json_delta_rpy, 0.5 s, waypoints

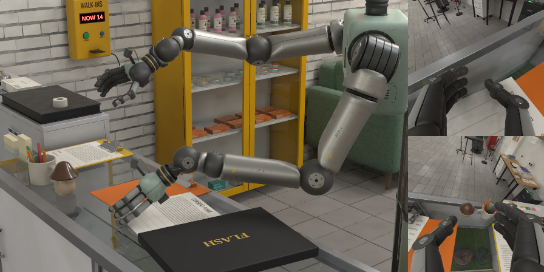R 846 76 285, 69 50 -52, 69 -65 30, 70, tips 0 -45 145, 23 43 147, 0 43 147, -23 42 146. L 751 364 28, 77 28 -58, 21 -96 -19, 31, tips 0 25 145, 23 -23 147, 0 -23 147, -23 -24 147. Camera 277 2043 798, 13 -94 -30, -99 -14 -1

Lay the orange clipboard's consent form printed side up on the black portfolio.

{"right": {"position": {"x": -0.1, "y": -0.4, "z": 0.1}, "thumb": {"thumb_x": 0.0, "thumb_y": -0.4, "thumb_z": 0.0}, "index": {"index_x": 0.0, "index_y": -0.3, "index_z": 0.0}, "middle": {"middle_x": 0.0, "middle_y": -0.3, "middle_z": 0.0}, "ring": {"ring_x": 0.0, "ring_y": 0.1, "ring_z": -0.3}}, "left": {"position": {"x": 1.3, "y": 2.0, "z": -4.5}, "rotation": {"roll": -4.4, "pitch": -1.2, "yaw": 3.6}, "thumb": {"thumb_x": 0.0, "thumb_y": -0.1, "thumb_z": 0.1}, "index": {"index_x": 0.0, "index_y": -0.6, "index_z": 0.1}, "middle": {"middle_x": 0.0, "middle_y": -0.6, "middle_z": 0.1}, "ring": {"ring_x": 0.0, "ring_y": -0.1, "ring_z": 0.2}}}
